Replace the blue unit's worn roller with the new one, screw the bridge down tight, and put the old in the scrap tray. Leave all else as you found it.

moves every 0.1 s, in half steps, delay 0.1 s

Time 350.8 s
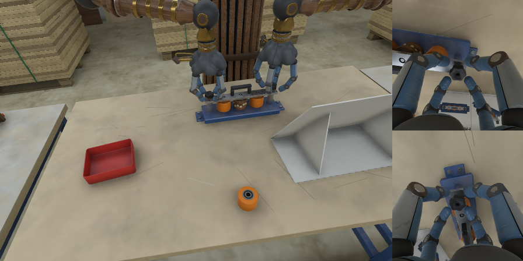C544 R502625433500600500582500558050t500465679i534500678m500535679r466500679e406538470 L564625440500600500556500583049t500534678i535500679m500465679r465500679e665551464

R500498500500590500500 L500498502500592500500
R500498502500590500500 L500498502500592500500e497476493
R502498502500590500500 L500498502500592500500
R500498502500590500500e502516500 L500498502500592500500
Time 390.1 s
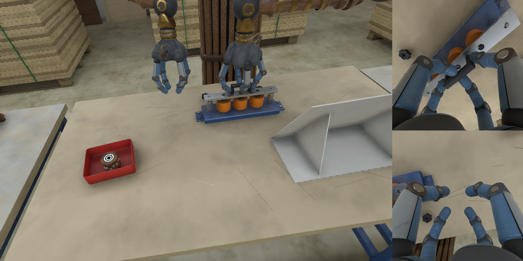C544 R467620441497596473436519574051t500464679i536500679m500536679r465500679e382515502 L533622436500600500599500512073t500547679i514500666m499454679r485501667e636544448

L504504503t499473489m500536485
L504508503t499487496i497500498m500518495r504501498
L502508502t500501500i500501500m500501500r500501500
L502504502i501500500m500499500r499500500
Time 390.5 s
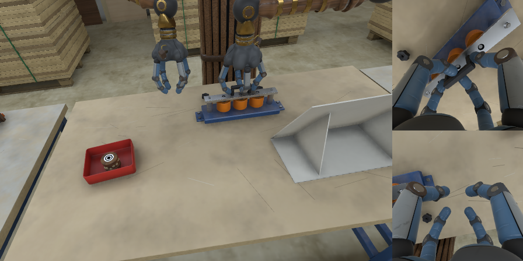C544 R467620441497596473436519574051t500464679i536500679m500536679r465500679e382515502 L533624436500600500599500512073t500547679i514500666m500454679r485501667e636546448

Lt500501500i501500500m500499500r498500500
Lt500501500i502500500m500498500r498500500
Lt500503499i503500500m500497499r497500500
Lt500508499i523500507m500492499r478500507
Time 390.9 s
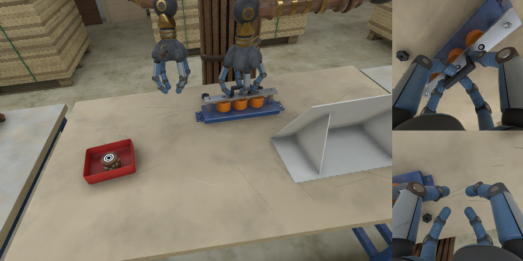C544 R467620441497596473436519574051t500464679i536500679m500536679r465500679e382515502 L533625436500600500599500512078t500550680i516500667m500452680r483501667e636546448

Lt500513499i535500510m500488499r467500509
Lt500509500i534500510m500491500r468499509
Lt500502500i522500505m500496500r478499505
R504498503 L502496502t500498500i512500503r488499503
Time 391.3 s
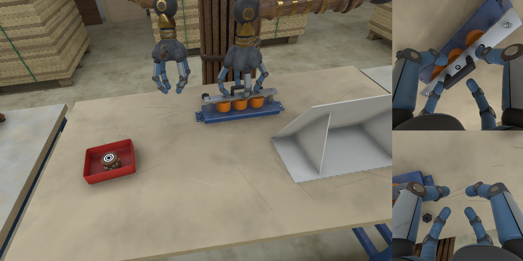C544 R467620441497596473436519574051t500464679i536500679m500536679r465500679e382515502 L533625436500600500599500512100t500561679i546500676m500441679r454501676e636546448

R505500505 L502484502
R509500507500498500500 L502470502500498500500t500498500i498499501m500503500r502500501
R511502510502496500500 L503460505500482500500t500493500i491499500m500508500r509500500
R515504510504496501500 L505458505500462500500t500488500i488500500m500512500r512500500e500480498
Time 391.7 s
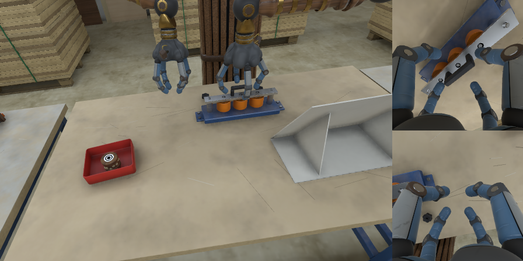C544 R468621441497596473435519574051t500464679i536500679m500536679r465500679e382515501 L533621436500600500599500513098t500559679i557500679m500441679r443500679e637545448

R518504513504496501500 L509462507500450500500t500488500i488500500m500512500r512500500
R522506516506494503500 L512472514500448500500t500488500i488500500m500512500r512500500
R526508516506492503500 L514480516500450500500t500488500i490500500m500512500r510500500
R529510519506492501500 L515486521500450500500t500494500i495500500m500505500r505500500e512498504
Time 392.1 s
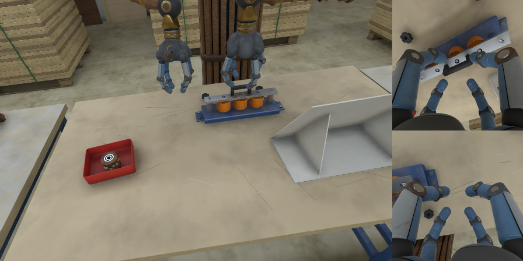C544 R472622444497597476433516572051t500464679i536500679m500536679r465500679e384516497 L535614438500600500589500546071t500545679i543500679m500455679r457500679e638542448

R531512523508492501500 L522490528500444500500t500495500i496500500m500505500r504500500e519498507
R532512525510490502500 L531494537500436500500i496500499m500504499r504500499e526508512
R538512526510488500500 L536498544500426500500t500494497i490500496m500510496r510500496e530516515
R540514527510488500500 L537502546500420500500t500499499i498500499m500502499r502500499e534514516
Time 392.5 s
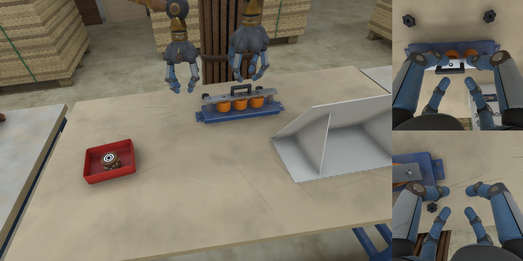C544 R478625448498598481427511568051t500464679i536500679m500536679r465500679e388517491 L539611444500600499560500580055t500537679i536500679m500462679r464500679e643542450

R540514527510488502500 L537506546502418500500t500500501i502500501m500499501r498500501
R540514527510488502500 L537510544502418500500
R538514526510490500500 L536516542500418500500
R534514526510490500500 L534522544500418500500e531532523
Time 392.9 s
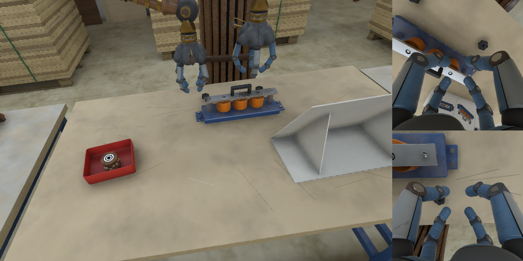C544 R487629454499599489421506561051t500464679i536500679m500536679r465500679e393521483 L547613453500600500500500600051t500536679i534500678m500465678r466500678e651546454

R531512523508490499500 L534526544500418500500e530534525
R529510521506492499500 L534528542502418500500e530538527
R525508518506492499500 L532532542502420500500e530544529
R522506516506494499500 L531536537500422500500e527548533
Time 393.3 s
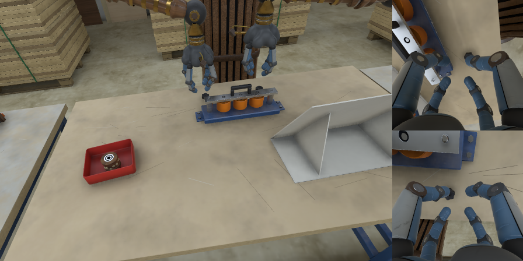C544 R494632459500600495417502556051t500464679i536500679m500536679r465500679e398524477 L555619463500600500440500580052t500536679i535500679m500464679r465500679e658554460

R518506513504496501500 L525546532500434500500
R515506510504496501500 L520552527500448500500
R511504508502496498500 L513546518500470500500
R507502507502498498500 L505534507500488500500
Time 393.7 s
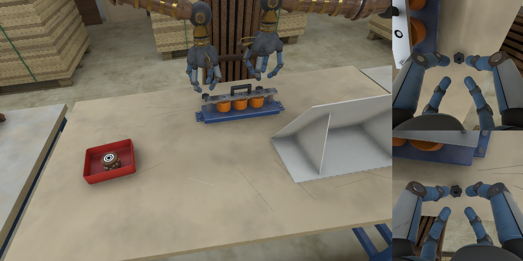C544 R498633462500600499415500552051t500464679i536500679m500536679r465500679e402526474 L560629470500600500408500540052t500536679i535500679m500464679r465500679e664566467

L499518504
hold
hold
hold
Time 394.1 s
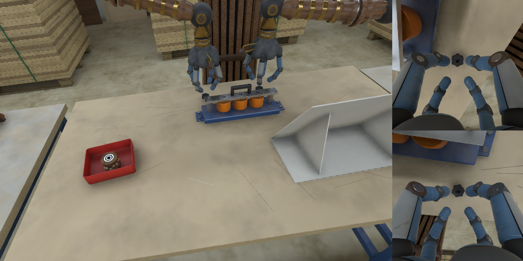C544 R499634463500600500414500551051t500464679i536500679m500536679r465500679e402526473 L561634470500600500406500535052t500536679i535500679m500464679r465500679e665570470

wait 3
R500500502
hold
hold
R500498502 L500498502
hold
R500508502 L500508502
R502524502 L500524502e498504502
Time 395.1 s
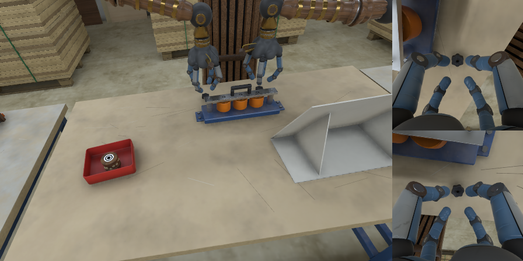C544 R499634463500600500414500552051t500464679i536500679m500536679r465500679e402526473 L561634470500600500406500535052t500536679i535500679m500464679r465500679e664570469

R502538502 L500540500500502500500
R500548500 L500550500
R500550500t500505500i494500500m500494500r506500500 L500550502t500494500i495500500m500505500r505500500
R502542502t500511500i488500500m500489500r511500500 L502542502t500488500i489500500m500511500r511500500
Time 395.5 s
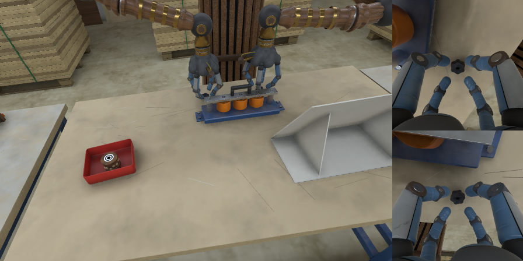C544 R498644462500600501414500552051t500465679i536500679m500536679r465500679e403532472 L560644470500600500407500536051t500535679i535500679m500464679r465500679e664573471

R501528504t500509500i491500500m500491500r508500500 L502528502i489500500m500512500r511500500e499506504
Rt500507497i489500495m500489495r510500495 Lt500493497i491500496m500509496r509500496e498498498
Rt500515492i478500488m500478488r523500488e505498497 Lt500486492i479500489m500521489r521500489
Rt500516492i476500487m500476487r524500487 Lt500489494i485500492m500515492r515500492
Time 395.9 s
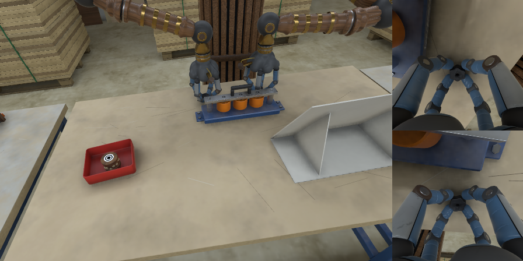C544 R499649463500600500414500552031t500475678i525500678m500525678r474500678e403537472 L560649470500600500407500536030t500524678i525500678m500475678r475500678e664575472

Rt500520489i471500483m500471483r530501483 Lt500487494i481500491m500519491r519500491
Rt500521488i470500481m500470482r531501481 L502498502t500482491i475500486m500525486r525500486
Rt500520489i471500483r530501482
Rt500519489i472499483m501472483 Lt500483490i476500486m500524486
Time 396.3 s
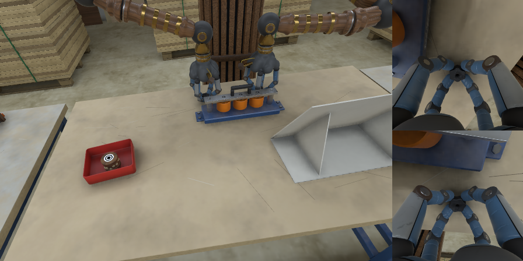C544 R499649463500600500414500552028t500476677i523500677m499524677r476499677e404537472 L561649470500600500407500536027t500523678i523500677m500476677r476500677e665575472

Ri473499484m501473484r529501483 Lt500485492i478500488m500523488r523500488
Rt500518490m502473485r528502484 Li479500488m500522488r522500488
Ri474499485m501474485 Lt500486493i480500489m500521489r521500489
R500492502t500517490r527501484 L500492502t500487493i481500490m500520489r520500489
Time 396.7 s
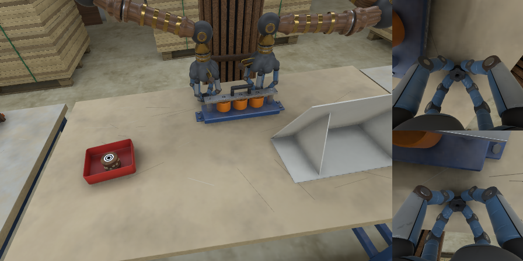C544 R499649463500600500414500552028t500476677i523500677m500524677r476499677e404537472 L561649470500600500407500536028t500523678i523500677m500475677r476500678e665575472

R500476502i475499485m501474485 L500476502m500520490
R502454502t500517491i475499486m501475486r526501485 L502456502i482500490m500519490r519500490
R502434502 L502434502
R503416496 L501416494t500488493r518501490e496456477
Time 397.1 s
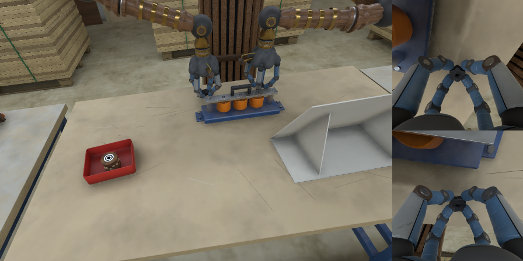C544 R499641463501600500414500552028t500476677i523500677m500524677r476499677e403533472 L561641470500600500407500536028t500523678i524500677m500475678r476500678e665574471

R503402482 L503402484500496498500i482500491m500518491e496448473
R504408464t500516491i476498486m501476486r525502486 L506408464500490498500e497452479
R507428442 L507430442500486500500e500458486
R511456421500498502500i477498487m501477487r524501486 L508456422500482500500t500487493i481500490m500519490r519500490
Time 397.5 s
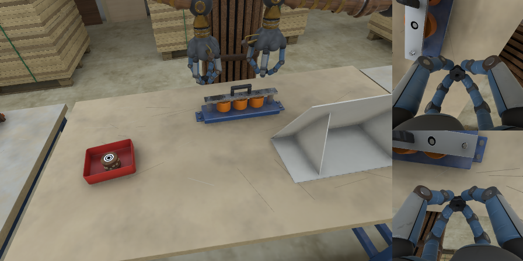C544 R499622457501600500414501551028t500476677i523500677m500524677r476500677e402518474 L561622464500600499405500531028t500523678i524500678m500475678r476500678e665564467

R513480407r524501487 L511480407502478500500
R512496411500498500500e531506472 L512496411500480500500
R509506431e524508477 L511506431498484500500
R507514457 L507514457498488500500
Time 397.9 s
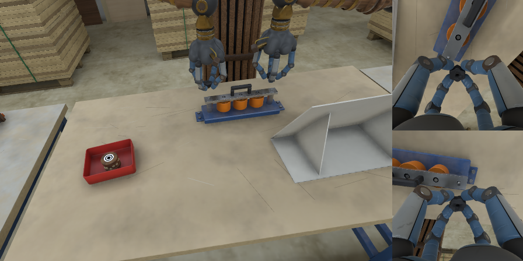C544 R502618437500600501414500550028t500476677i523500677m500524677r476500678e407516470 L564618445500600501401500517028t500523678i524500678m500475678r476500678e665560466

R503522482 L503522480
R501520496 L501520496
R500510500
L500502502
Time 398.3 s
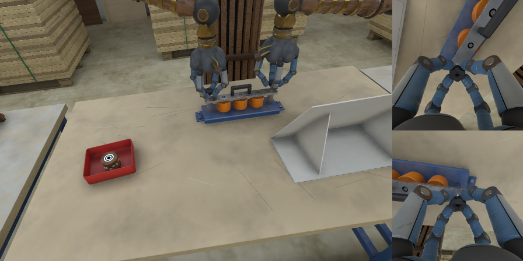C544 R502622432500600500413500550028t500476677i523500677m500524677r476500678e410519467 L564622440500600500401500513028t500523678i524500678m500475678r476500678e665561466

hold
hold
R499502504 L500502502
R499508504 L500508502
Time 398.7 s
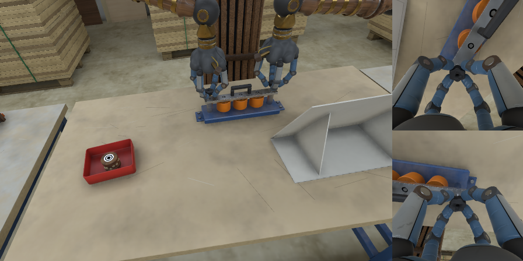C544 R502622432500600500413500550028t500476677i523500677m500524677r476500678e410519467 L564623440500600500401500513028t500523678i524500678m500475678r476500678e665562466

R502510502 L500510502e496498497
R502508502 L500508502
R500508502t500515492m501478488 L500506502
R500506502 L500506502
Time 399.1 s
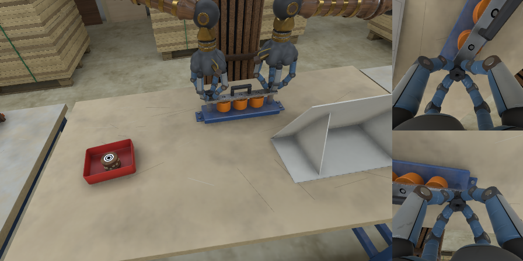C544 R502625432500600500413500550028t500476677i523500677m500524677r476500678e410521467 L564625440500600500401500513028t500523678i524500678m500475678r476500678e664562466

R500504502 L500504502
R500502502 L500504502
hold
R500502502
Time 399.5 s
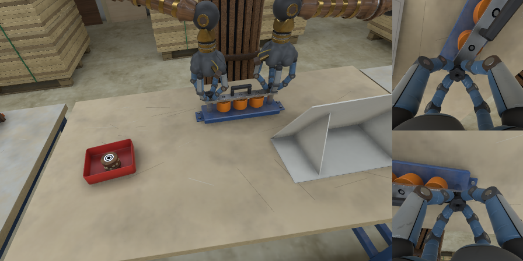C544 R502626432500600500413500550028t500476677i524500678m500524677r476500678e410522467 L564626440500600500401500513028t500523678i524500678m500475678r476500678e665562466

hold
Ri478499488r523501487
R500502502500502500500
R500502502500514500500 L500502502500514500500
R500502502500530500500e505502497 L500502502500532500500
R500502502500558500500 L500504502500558500500
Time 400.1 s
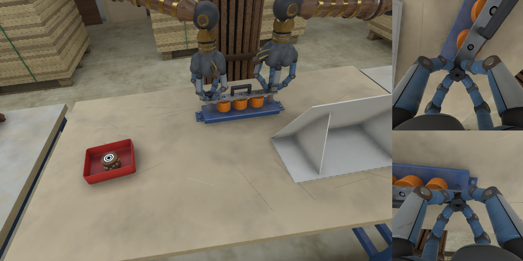C544 R502626432500600500418500557028t500476677i524500678m501524677r476500678e409522467 L564626440500600500402500521028t500523678i524499677m499475678r476500678e665562466

R500502502500582500500e503510496 L500504502500582500500e501472492
R500502502500592500500 L500502502500592500500
R500502502500594500500e503510496 L500502502500594500500e501472492
R500502502500594500500 L500504502500594500500
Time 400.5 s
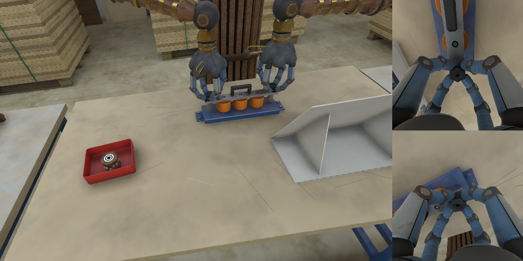C544 R502626432500600500466500594028t500476677i524500678m501524677r476500678e409523467 L564626440500600500432500574028t500523678i523499677m499475678r476500678e665557465

R500502502500594500500e502512498 L500504502500594500500e501474494
R500502502500594500500 L500502502500594500500i482502490m501520489
R500502502500594500500e502514498 L500504502500592500500e497474493
R500502502500594500500 L498504502500592500500
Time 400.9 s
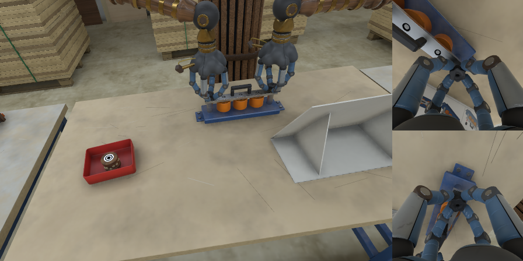C544 R502626432500600499537500593028t500476677i524500678m501524677r476500678e409525467 L564626440500600500498501600028t500523678i523500677m499476677r476500678e665550464

R500502502500592500500e505512497 L498502502500594500500i481501490r520499489
R500502502500592500500 L498502502500594500500
R500502502500594498500e500514500 L498502502500594500500e495478493
R500502502500594498500 L498502502500594500500
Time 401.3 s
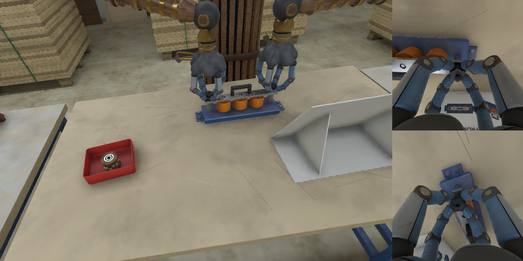C544 R502626432500600500589500546028t500476677i524499678m501524677r476500678e408527468 L564626440500600499564500576028t500523678i523500677m499476677r476500678e665545463

R500502502500594500500 L498502502500594500500e497482495
R500502502500594500500m500478489r523499488 L498502502500594500500
R500502502500594500500e500516498 L498504502500594500500e491478493
R500502502500594500500 L498502502500594500500
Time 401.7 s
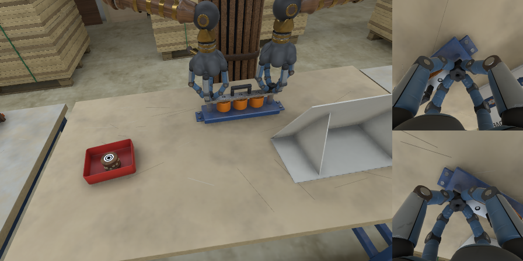C544 R502626433500600500597500475028t500476678i524499678m501524678r476500678e408530468 L564626440500600500599500514028t500523678i523500677m500476677r476500678e665540462

R500502502500592500500e502516498 L498502502500594500500
R500502502500592498500m500479488r522500487 L498502502502594500500
R500504502500594498500i479500488e500518502 L498502502500594500500e495486495
R500502502500594500500t500514492i479500489m500480489r522500488 L498502502500592502500
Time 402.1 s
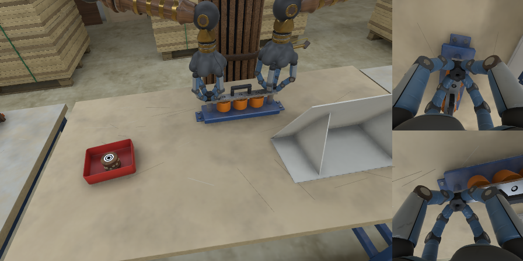C544 R502626433500600500557500418028t500476678i524500678m500524678r476500678e407533469 L564626440500600500584500445028t500523678i524501677m500476677r476500677e664535461

R500502502500594500500 L497504504500592502500e496486497
R500502502500594500500 L497502504500594500500
R500502502500594500500e504518499 L497502504500594500500
R500502502500594500500 L497502504500594500500
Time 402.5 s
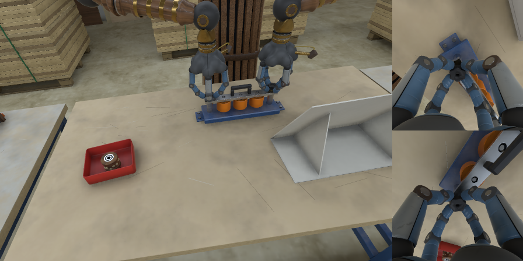C544 R502626432500600500488500401028t500476677i524500678m500524678r476499678e406537469 L564626440500600500527500404028t500523678i524501678m500476677r476500677e663531460

R500502502500592500500t500515492i478499488m500479489e502522500 L497502504500594500500
R500502502498592500500 L497502504500594500500e491488494
R500502502498594500500 L497502504500594500500
R500504502500594500500 L498504502500594500500t500486493i479500489m499520490r520500489
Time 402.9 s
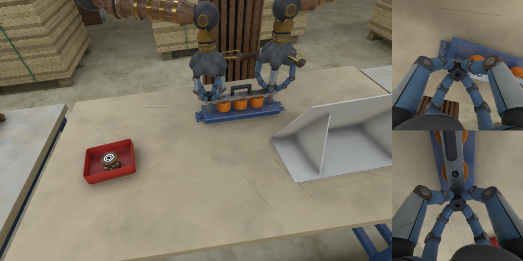C544 R502626432500600500425500433028t500476678i524499678m500524678r476499678e406539470 L564626440501600499456500410028t500523678i524500678m500476677r476500677e662528460

R500502502500588500500t500511495i484500492m500485493r516500492e500522500 L500502502502588500500t500490495i485500493m499514493r514500493
R500502502500574500500t500503499i495500498m500495498r505500498 L500502502502574500500t500497499i496500498m500504498r504500498e498494500
R500502502500556500500t500499500i501500500m500501500r499500500 L499502504500556500500t500501500i501500500m501500500r499500500
R500504502500530500500t500499500i501500500m500501500r499500500 L499502504500528500500t500502500i501501500m500499500r499500500
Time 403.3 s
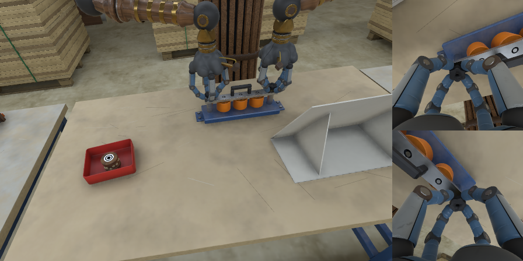C544 R502626432500600500401500489030t500475678i524500678m500525678r475500678e406544470 L564626440500600500412500453029t500524678i524500678m500475678r475500678e662525459

Rt500498500i502500500m500502500r498500500 Lt500502500i502501500m500499500r499500500
Rt500498500i502500500m500502500r498500500 Lt500503500i502501500m500498500r498500500
Rt500493500i507500500m500507500r493500500 L500502502500500500500t500507500i507500500m500493500r493500500
Rt500492500i508500500m500508500r492500500 Lt500508500i508500500m500491500r492500500
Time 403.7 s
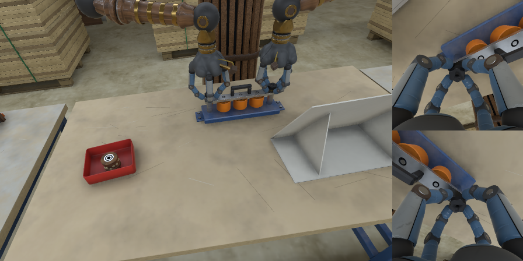C544 R502627432500600500400500498035t500473678i527499678m500527678r472500678e406546471 L564626440500600500409500459035t500527678i527501678m500473678r474500678e662525459

Rt500492500r494500500 Lt500506501i506500501m500494501r493500501
R500498502500496500500t500496501r497500501 L500498502500496502500
R502496502500476500500t500500501 L502498502500478502500
R502496502500454500500i501501501 L502496502500454500500t500501500
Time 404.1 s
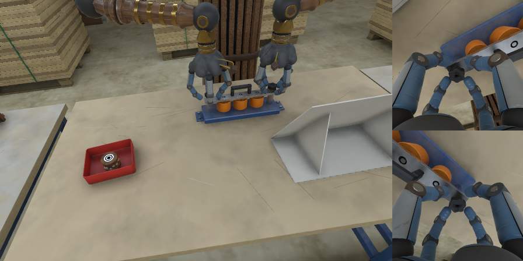C544 R502626432500600500400500493051t500464679i534499678m500534678r465500679e406546471 L564626440500600500410500456049t500534679i534500679m500465679r466500678e662525459

R502496502500432500500e503484494 L502496502500432500500e498508498
R500496502500414500500 L500496502500416500500
R500496502500408500500e503478494 L502496502500410500500e502510500
R499498504500408500500 L502496502500410500500
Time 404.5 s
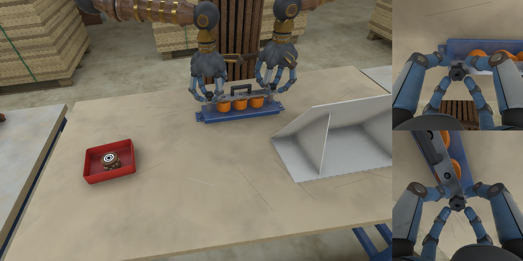C544 R502626432500600500420500440049t500465679i535500679m500534678r465500679e406542470 L564626440500600500448500415050t500535679i534500679m500465679r466500678e663527460

R502496502500408500500 L499498504500410500500e496510497
R500496502500408500500 L499500504500408500500
R500498502500408500500 L500500502500408500500
R502502502500408500500e505494495 L500500502500410500500e498514500
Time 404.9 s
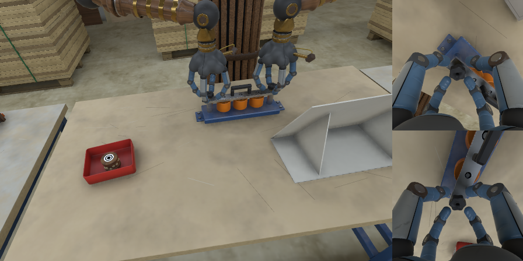C544 R502625433500600500479500402049t500465679i535500679m500534678r465500679e406538469 L564626440500600500516500401050t500535679i534500679m500465679r466500678e663529460

R502498500500408500500 L500498502500410500500
R500498502500410500500e503486496 L500498502500410500500
R500496502500410500500 L502498502500410500500
R501498504500408500500e507488495 L502500502500408500500e500512500
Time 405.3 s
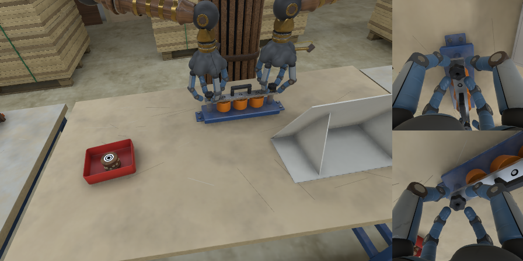C544 R502626432500600500548500413049t500465679i535500679m500534678r465500679e406535469 L564626440500600500577500436050t500535679i534500679m500465679r466500678e664532461

R502498502500408500500 L500498502500408500500
R500500502500408500500e507492495 L500500502500410500500
R500500502500408500500 L500500502500410500500
R500498502500408500500e505490495 L502498502500408500500e498516500
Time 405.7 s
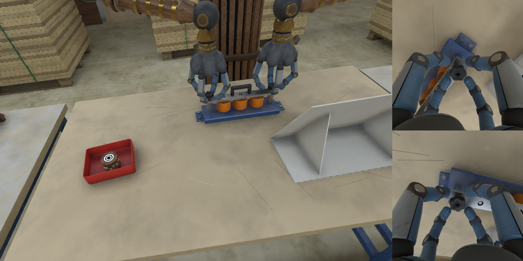C544 R502626432500600500594500467049t500465679i535500679m500534678r465500679e407532469 L564626440500600500600500502050t500535679i534500679m500465679r466500678e665536461

R500500502500408500500 L502498502500408500500
R500498502498408500500e505488497 L500500502500410500500
R500498502498408500500 L500500502500410500500
R500498502500408502500 L500498502500410500500e498518500
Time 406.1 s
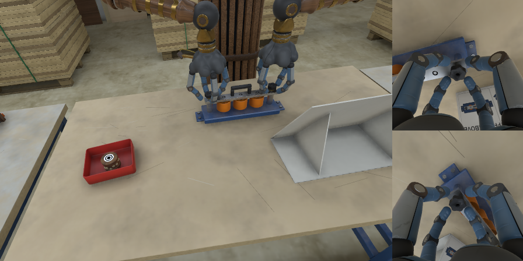C544 R502625432500600500593500538049t500465679i535500679m500534678r465500679e407529468 L564625440500600500574500567050t500535679i534500679m500465679r466500678e665540462

R502500502500408500500e507492495 L500500502500410500500
R502498502500408500500 L500498502500408500500
R500498502500410500500 L500498502500408500500
R499500504500410500500e504496499 L502500502500410500500e501524504
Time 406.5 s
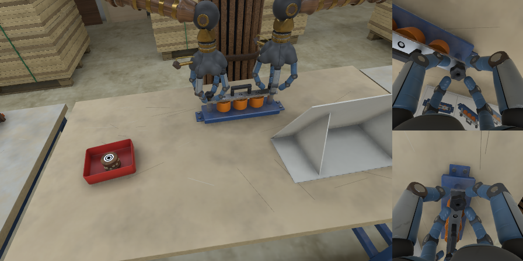C544 R502626432500600500545500589049t500465679i535500679m500534678r465500679e408527468 L564625440500600500512500599050t500535679i534500679m500465679r466500678e665544462

R500498502498408500500 L502500502500410500500
R500498502498408500500e505492497 L500498502498410500500e500520502
R500498502500408500500 L499498504498410500500
R502498502500408500500t500506500i494500500m500496501r506500500 L499500504500408500500t500495500i495500500m500505500r504500500e499526504
